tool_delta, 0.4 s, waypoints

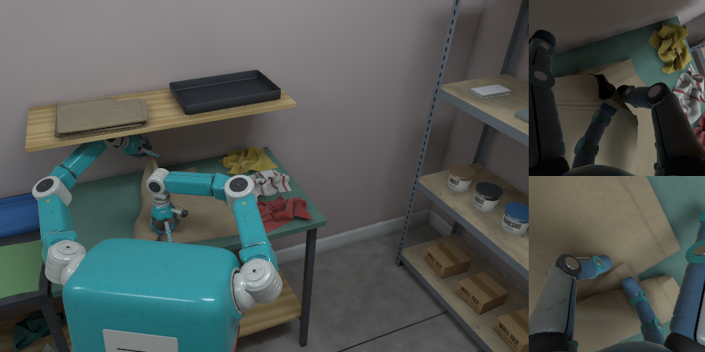R -348 1042 1222, -1 100 0, -93 -1 -37, 20, tips 0 -16 123, 94 0 111, 0 17 122, -94 0 111. L -464 908 1564, 54 61 58, 41 -79 46, 0, tips 0 8 121, 75 0 122, 0 -5 119, -75 0 122. Base. Camera 1858, 0 55 83, 100 0 0

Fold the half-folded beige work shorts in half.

R500503501500500500480t500510497i498500502m500487495r502500502 L500500500t500489493i501500499m500514491 B500500500
